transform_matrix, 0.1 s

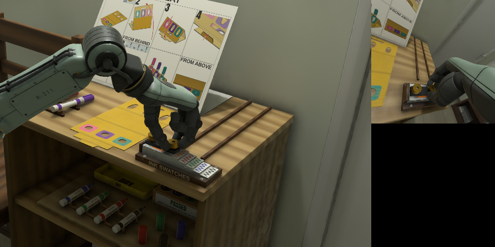R 522 -235 58, 15 -5 -99, 95 -28 15, 13, tips 16 38 148, 32 69 150, 7 71 150, -13 52 68. Camera -122 -898 537, 65 63 -43, 73 -68 9
matrix: 0.287 0.947 0.147 0.522 0.958 -0.283 -0.047 -0.235 -0.003 0.154 -0.988 0.058; gripper: 0.013; thumb: 0.016 0.038 0.148; index: 0.032 0.069 0.150; middle: 0.007 0.071 0.150; ring: -0.013 0.052 0.068

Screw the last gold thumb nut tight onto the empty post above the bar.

matrix: 0.300 0.943 0.147 0.523 0.954 -0.295 -0.053 -0.236 -0.006 0.156 -0.988 0.058; gripper: 0.000; thumb: 0.023 0.054 0.143; index: 0.030 0.061 0.146; middle: 0.007 0.064 0.146
